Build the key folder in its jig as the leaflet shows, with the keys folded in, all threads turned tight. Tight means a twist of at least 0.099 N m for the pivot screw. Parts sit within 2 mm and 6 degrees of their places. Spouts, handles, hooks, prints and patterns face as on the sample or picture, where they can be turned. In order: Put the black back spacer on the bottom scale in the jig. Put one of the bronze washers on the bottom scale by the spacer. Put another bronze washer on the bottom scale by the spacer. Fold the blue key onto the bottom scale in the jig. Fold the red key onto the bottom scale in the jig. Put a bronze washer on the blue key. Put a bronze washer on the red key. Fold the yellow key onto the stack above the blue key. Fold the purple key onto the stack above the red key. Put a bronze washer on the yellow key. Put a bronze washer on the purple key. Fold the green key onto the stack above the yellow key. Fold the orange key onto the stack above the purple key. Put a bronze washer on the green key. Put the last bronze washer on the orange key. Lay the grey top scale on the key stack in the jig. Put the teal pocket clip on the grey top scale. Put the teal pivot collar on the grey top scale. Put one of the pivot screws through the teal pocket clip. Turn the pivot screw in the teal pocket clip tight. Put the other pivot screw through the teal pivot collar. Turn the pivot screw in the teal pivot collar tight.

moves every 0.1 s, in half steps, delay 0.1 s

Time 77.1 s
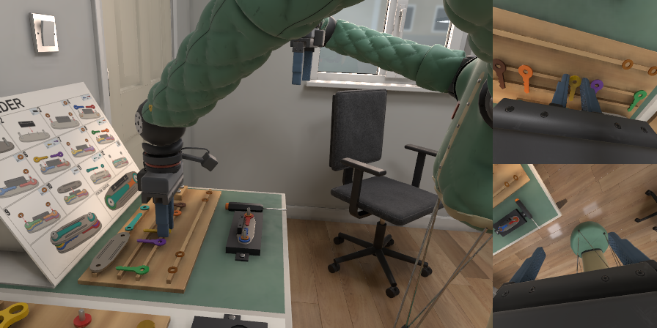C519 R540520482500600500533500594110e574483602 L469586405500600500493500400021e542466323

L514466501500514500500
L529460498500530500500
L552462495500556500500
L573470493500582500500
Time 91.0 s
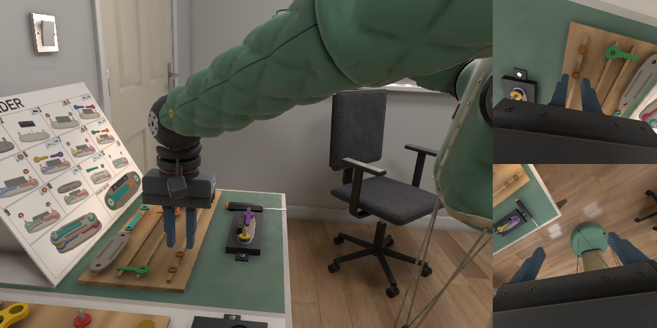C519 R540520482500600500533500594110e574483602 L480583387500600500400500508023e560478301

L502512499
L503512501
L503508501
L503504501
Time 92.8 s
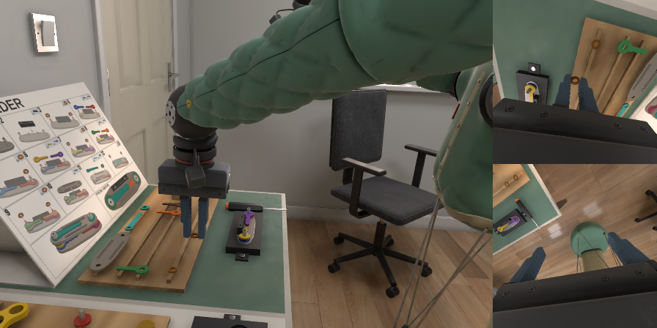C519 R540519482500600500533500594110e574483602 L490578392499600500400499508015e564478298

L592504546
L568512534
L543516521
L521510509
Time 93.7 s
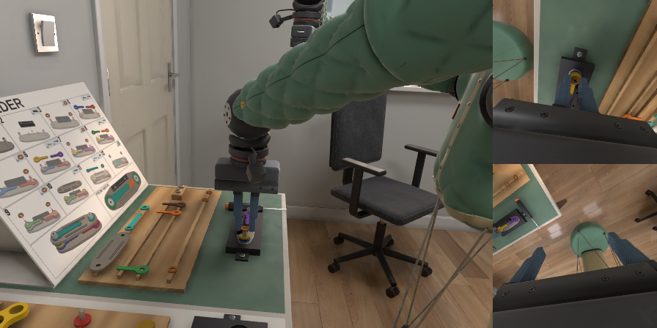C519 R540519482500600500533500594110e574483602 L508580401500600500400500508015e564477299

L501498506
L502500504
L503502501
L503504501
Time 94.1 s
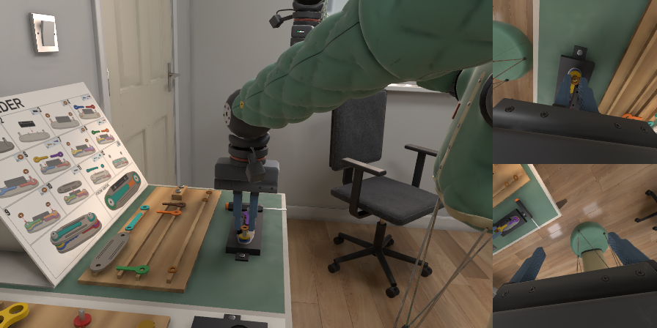C519 R540520482500600500533500594110e574483602 L508581402500600500400500508015e563477299

L503506501
L503508501
L503508501
L503508501
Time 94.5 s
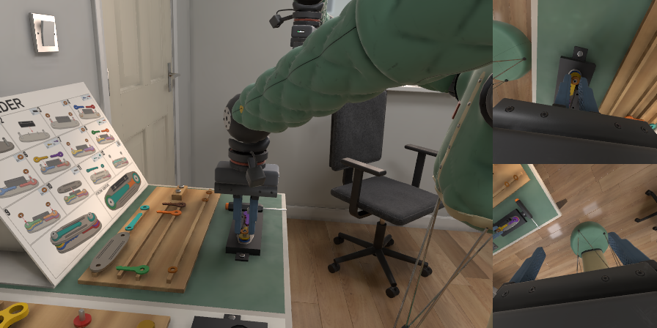C519 R540520482500600500533500594110e574483602 L508583402500600500400500508015e562477300

L503506501
hold
L503498501
hold
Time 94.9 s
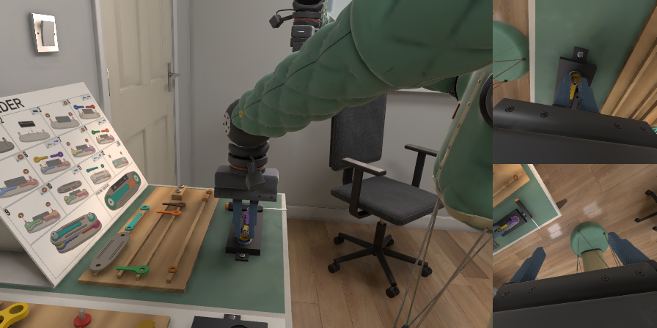C519 R540520482500600500533500594110e574483602 L508585402500600500400500508015e562477300

hold
L502498499500500500510
L502498499500500500508
hold
hold
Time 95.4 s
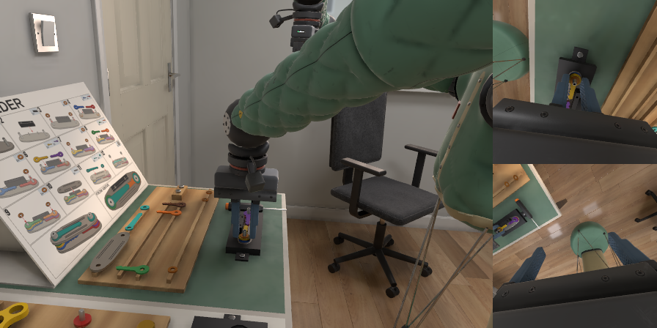C519 R540520482500600500533500594110e574483602 L508585402500600500400500508023e562477300

L503492501
L503486501
L504480500
L504476500
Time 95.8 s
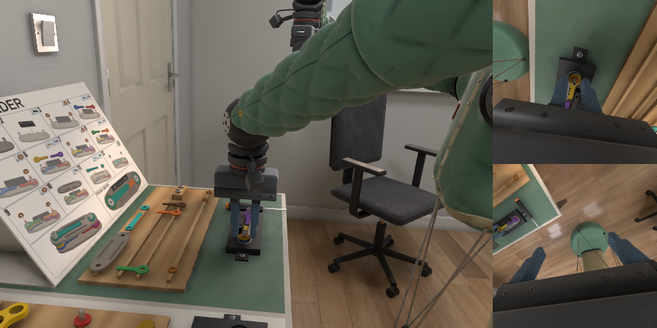C519 R540520482500600500533500594110e574483602 L508583402500600500400500508023e563477300

L500474509
L492474520
L479478543
L465482571e428448581
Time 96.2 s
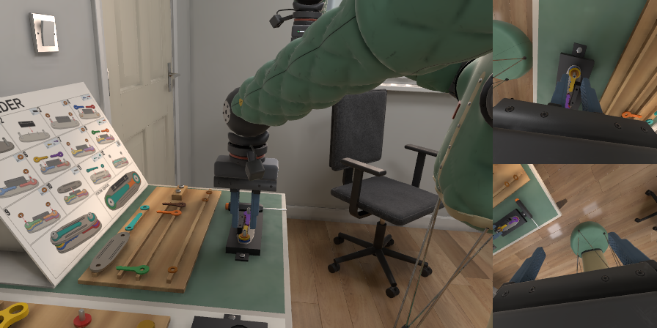C519 R540519482500600500533500594110e574483602 L507579404500600500400500508023e560472304

L456488591
L452492598
L454496597
L453498595
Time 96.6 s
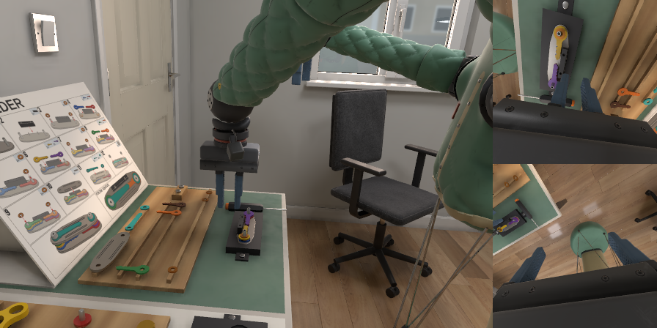C519 R540520482500600500533500594110e574483602 L496577423501600499400501508023e543461326

L454502592
L455506590
L464512573
L480516544
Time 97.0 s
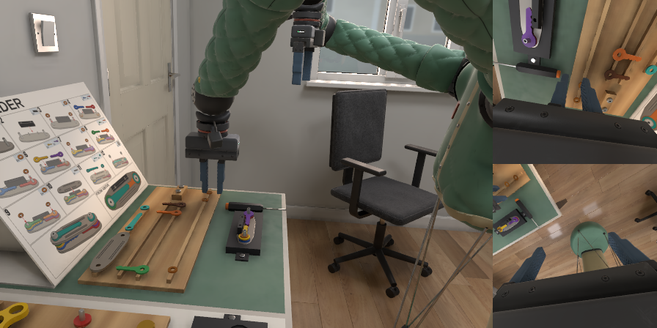C519 R540520482500600500533500594110e574482601 L487579442501600500400501508023e531458345

L493512517
hold
hold
hold
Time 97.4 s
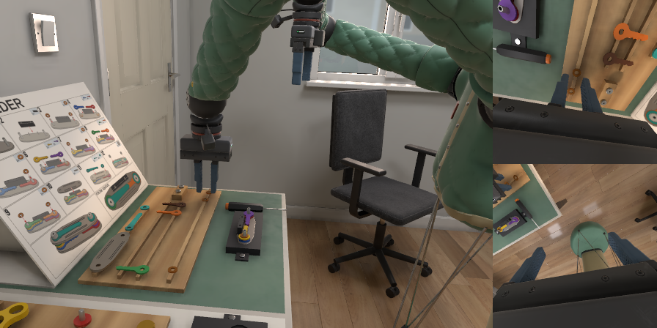C519 R540519482500600500533500594110e574482601 L485582446500600500400500508023e529459348

hold
L501498497
L499500494
L500502491
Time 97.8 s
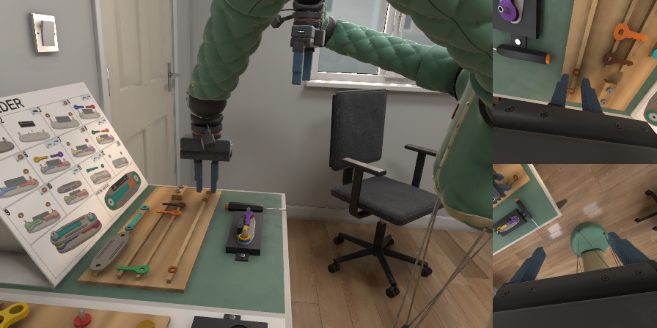C519 R540520482500600500533500594110e574482601 L484582446500600500400500508023e529459347

L501504493
L502508495
L502512499
L503512501
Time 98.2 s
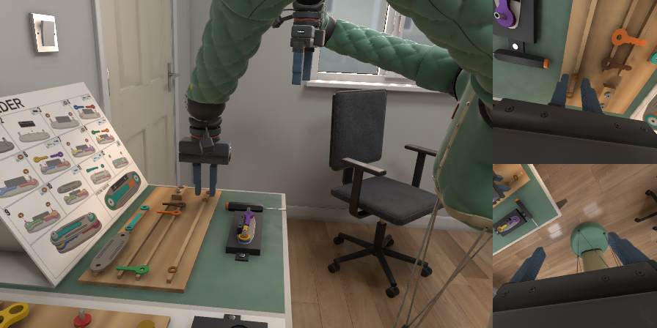C519 R540519482500600500533500594110e574482601 L484584444500600500400500508023e529460347

L501510502
L503506501
L503502501
hold
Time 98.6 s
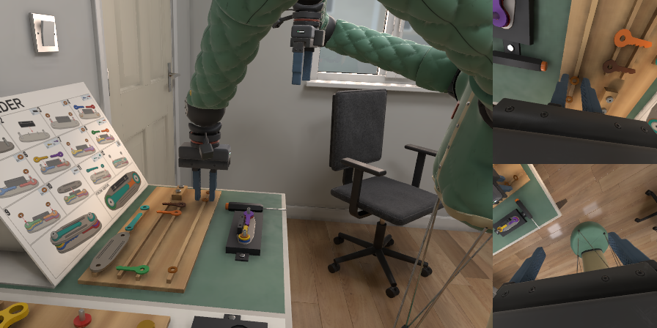C519 R540520482500600500533500594110e574482601 L484586444500600500400500508023e528461348

L503496501500498500477
hold
hold
hold
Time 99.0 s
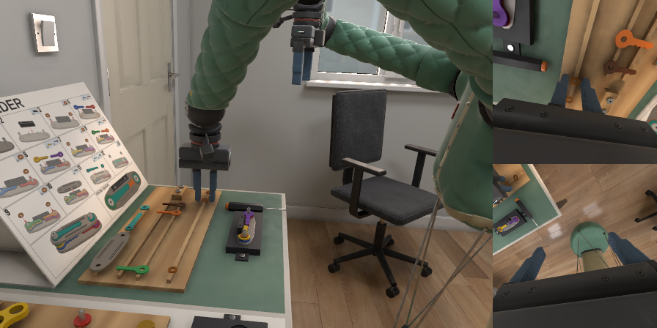C519 R540520482500600500533500594110e574482601 L484586444500600500400500507015e528461348

hold
L503488501
L506478499
L520460487
